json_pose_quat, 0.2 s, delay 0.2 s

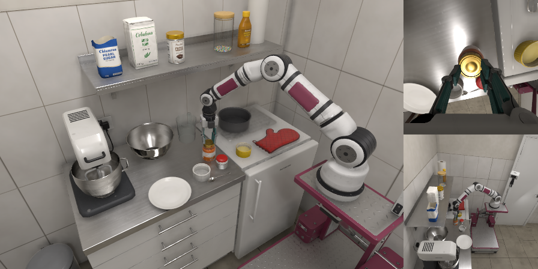R 374 -587 997, 0 0 -100, -96 28 0, 42. Camera 981 349 1810, -42 -70 -57, -85 52 -1
{"arm": {"position": [0.374, -0.587, 0.997], "rotation": [0.001, 0.600, -0.800, 0.001], "gripper": 0.042}}

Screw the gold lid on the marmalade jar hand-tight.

{"arm": {"position": [0.375, -0.585, 0.981], "rotation": [0.001, 0.493, -0.870, 0.004]}}
